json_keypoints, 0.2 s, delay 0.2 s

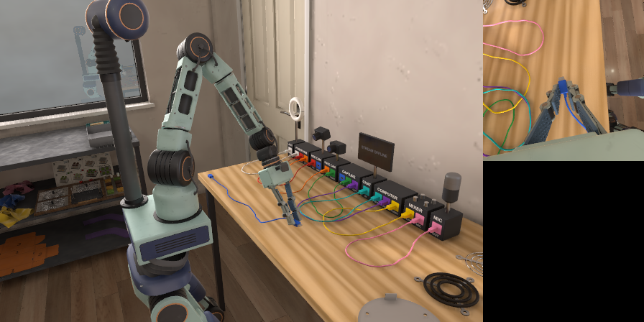R 386 -91 73, 12 -48 -87, -97 -24 0, 18. Base. Camera -168 -969 685, 37 85 -36, 91 -42 -6
{"arm": {"points": [371.3, -33.7, 177.2, 404.3, -86.9, 73.1, 367.8, -96.1, 73.0]}, "base": [0.0, 0.0, 0.000]}

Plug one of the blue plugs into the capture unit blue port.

{"arm": {"points": [423.9, 12.3, 199.3, 464.1, -33.4, 95.4, 447.1, -43.9, 95.4]}}
